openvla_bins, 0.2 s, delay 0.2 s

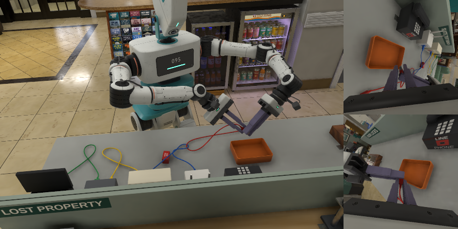R 303 60 1021, 78 58 23, -62 76 21, 14. L 321 73 1004, -60 77 23, -64 -29 -71, 19. Base. Camera 762, -5 -81 -59

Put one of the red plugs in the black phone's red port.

128 128 128 128 128 128 0 131 125 127 128 128 128 55 128 128 128
